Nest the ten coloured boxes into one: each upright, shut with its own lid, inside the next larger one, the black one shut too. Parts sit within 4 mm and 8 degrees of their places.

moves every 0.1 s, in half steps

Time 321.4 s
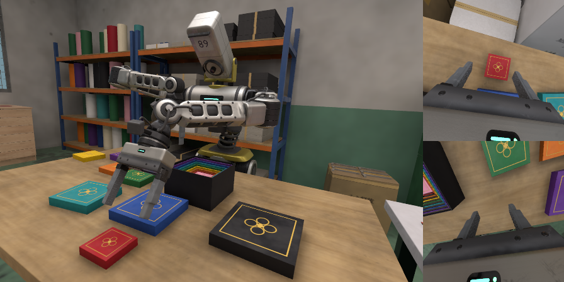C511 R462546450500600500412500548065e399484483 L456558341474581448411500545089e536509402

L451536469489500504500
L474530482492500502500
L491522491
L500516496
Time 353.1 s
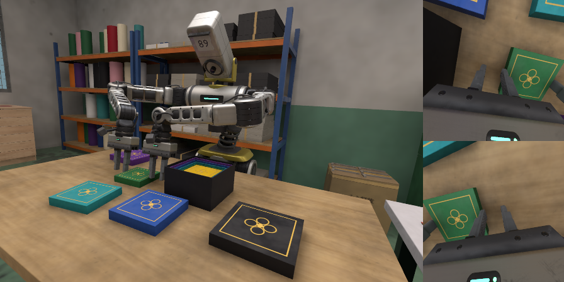C511 R415572438494599486408500539032e385498506 L454572422495599486408500539032e524510406

R504498498 L496498500
R504488500500498500500 L496488502
R504472500 L499470503
R506446499 L501446502
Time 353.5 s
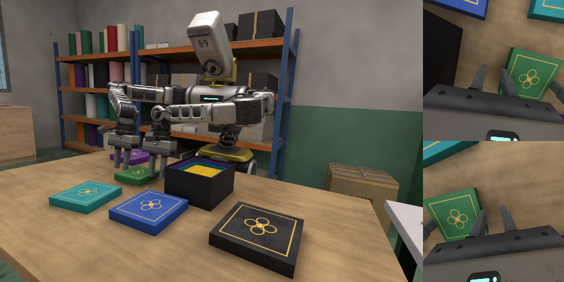C511 R415570438494599487408499539032e385497507 L453570422495599486408501539032e524509406

R509424495 L504424498
R520414491499500498500e506458494 L512414493
R534414488499502498500 L527412487501502502500
R554424482 L546422480501504502500
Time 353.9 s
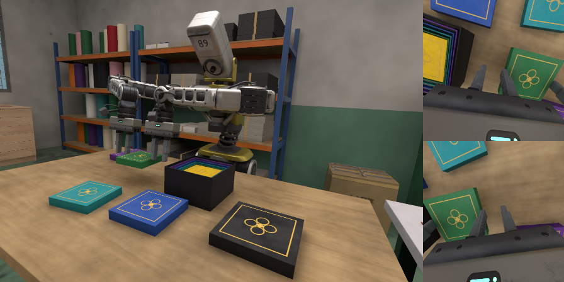C511 R419553437494599486408500540032e386489506 L457553420495599486408501539032e528500404

R571438475500502500500 L563438473
R587458467500504500500 L579458466500504500500e585478481
R596474463499504498500 L589476463500504500500e594484485
R601488463499504498500 L594490460500504500500
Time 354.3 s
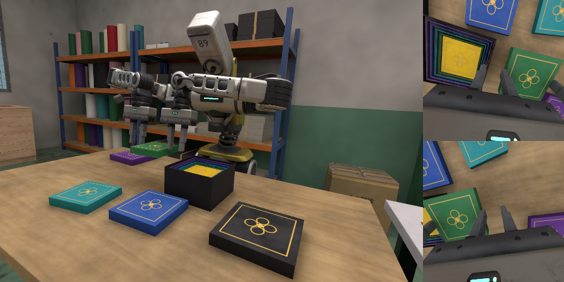C511 R435543431493599487409499542032e392484492 L473544413494599486409501542032e545496400

R603496464499504498500 L596496459501504502500
R605502463501504497500e564490422 L596500459501506502500
R602502462499504498500e570488428 L596502459500506500500
R601502463 L593502461500504500500
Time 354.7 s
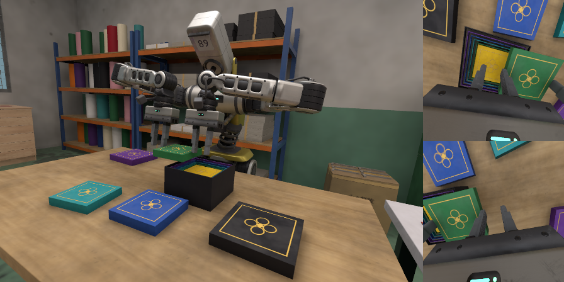C511 R457543423492599487411499545032e406481476 L494543404493599486411500545032e568497401

R595504466499502498500 L587504464500504500500
R576510472499502498500 L569510472
R553516480498502496500 L549516480
R530518488 L527518490501502502500
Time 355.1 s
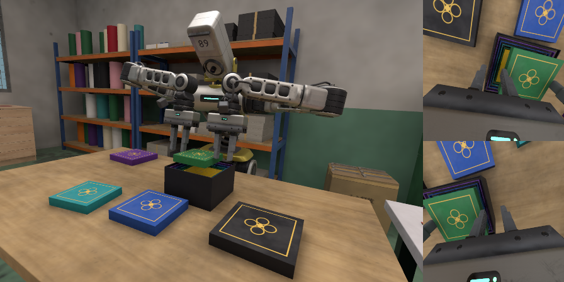C511 R473545417492599487412499547032e419482466 L509546398493599486412501547032e584499406

R515516494499500498500 L511516496
R505510497 L502510499
R502506499 L498506501
hold
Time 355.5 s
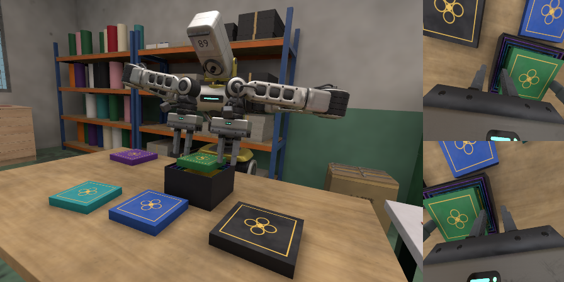C511 R475548416492599487412499547032e420484464 L511548397493599486412500547032e586500407

R501502497 L496502502
hold
hold
hold
R499508498 L496506502502500499500
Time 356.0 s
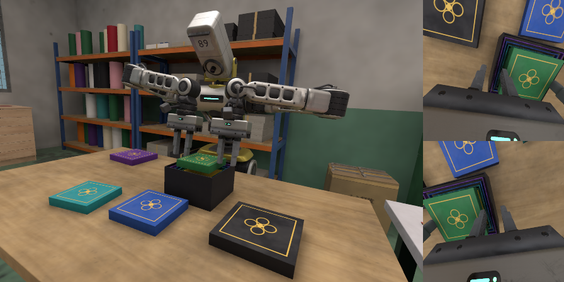C511 R475548416492599487412499547032e420484464 L511548397493599486412501547032e586500407

R499516498501498497500 L496514502504500498500
R499522498 L497520504
R499522498 L497522504
R502518499 L496518502
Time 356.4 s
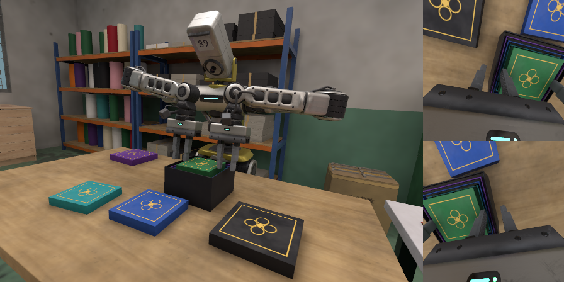C511 R474553416493599488412500547032e420486464 L511553397495599487412501547032e586502407

R502512499 L496514502
R499510498 L496508502
R499510498 L498506501
R498508501 L500504500
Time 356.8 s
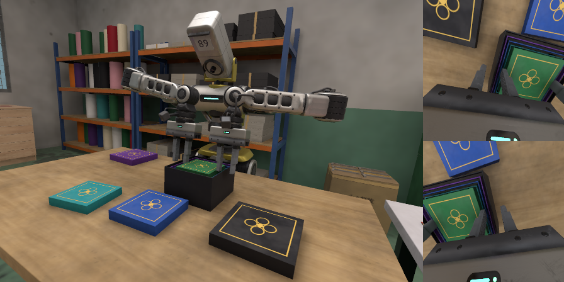C511 R474554416493599488412500547032e420487464 L511555397494599487412501547032e586503407

R496502502 L504502498
R495500503
L502500499500498500500
hold
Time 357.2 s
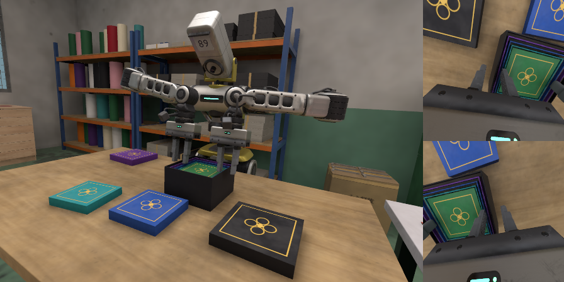C511 R474554417494599487412500547033e419487464 L511555397494599488412501547033e586503407

hold
hold
R500486500
R493472499 L500498500
R468462492498498501500 L500488500
